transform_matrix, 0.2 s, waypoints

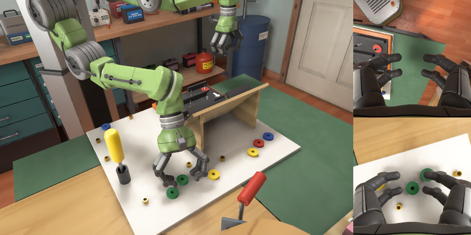R 493 -409 29, 25 -37 -89, -83 -56 0, 43, tips 18 -30 131, 18 30 131, -18 29 131, -18 -29 131. L 507 166 149, 0 0 -100, 51 86 0, 39, tips 18 28 131, 18 -28 131, -18 -28 131, -18 28 131. Base. Camera 636 -792 529, -29 76 -59, 95 31 -7
right matrix: 0.504 -0.825 0.254 0.493 -0.737 -0.565 -0.372 -0.409 0.450 0.000 -0.893 0.029; gripper: 0.043; thumb: 0.018 -0.030 0.131; index: 0.018 0.030 0.131; middle: -0.018 0.029 0.131; ring: -0.018 -0.029 0.131
left matrix: -0.861 0.508 0.000 0.507 0.508 0.861 -0.002 0.166 -0.001 -0.001 -1.000 0.149; gripper: 0.039; thumb: 0.018 0.028 0.131; index: 0.018 -0.028 0.131; middle: -0.018 -0.028 0.131; ring: -0.018 0.028 0.131
base: 0.000 0.000 0.000

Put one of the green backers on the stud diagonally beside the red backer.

right matrix: 0.504 -0.825 0.254 0.493 -0.737 -0.565 -0.372 -0.410 0.450 0.000 -0.893 0.028; thumb: 0.018 -0.029 0.131; index: 0.018 0.029 0.130; middle: -0.018 0.030 0.131; ring: -0.018 -0.030 0.130
left matrix: -0.861 0.508 0.000 0.507 0.508 0.861 -0.002 0.165 -0.001 -0.002 -1.000 0.148; middle: -0.018 -0.029 0.131; ring: -0.018 0.029 0.131
